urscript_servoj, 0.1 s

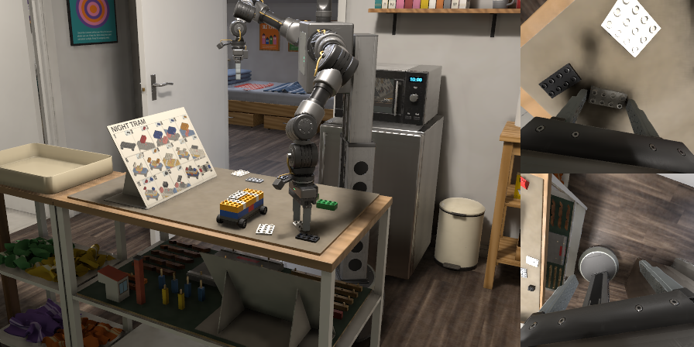R joints 118 35 -99 132 -80 22 -172, 404 -215 351, 0 0 -100, 0 -100 0, 110. L joints 68 89 -123 68 -37 18 -87, 207 775 29, 0 0 -100, 26 -97 0, 71. Torso joints 822. Base. Camera 377 2264 637, -3 -96 -29, -100 3 0
servoj([2.0637, 0.6093, -1.7257, 2.3102, -1.3925, 0.3847, -3.0069]) # right
rq_move(0) # right
servoj([1.1871, 1.5505, -2.1545, 1.1783, -0.6405, 0.3146, -1.5241]) # left
rq_move(91) # left
set_torso([0.822])
set_base([0.000, 0.000, 0.0000])

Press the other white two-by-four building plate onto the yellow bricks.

rq_move(140) # left
